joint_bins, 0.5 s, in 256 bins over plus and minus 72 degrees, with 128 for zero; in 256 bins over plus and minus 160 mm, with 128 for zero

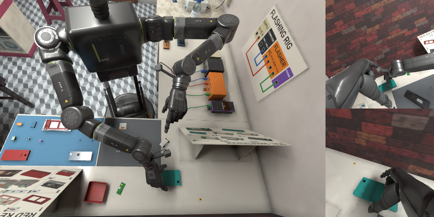R joints 68 0 -74 53 30 -51 89, 662 94 39, 15 47 -87, 96 -29 1, 63, tips 16 -6 124, 15 99 125, 6 44 74, -10 41 66, -21 39 59. L joints 116 67 -110 133 44 -38 81, 450 140 265, 33 -41 -85, -86 24 -45, 72, tips 15 12 123, 16 -105 124, 6 -43 75, -10 -40 66, -21 -39 60. Torso joints 319. Base. Camera 632 16 825, -38 21 -90, 31 95 9

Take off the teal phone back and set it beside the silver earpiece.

127 125 122 118 130 137 130 166 128 128 128 128 128 128 128 128 128 128 128 128 128 128 128 128 128 128 128 128 128 128 190 128 128 128 128 128 128 128 128 128 128 128 128 128 128 128 128 128 128 128
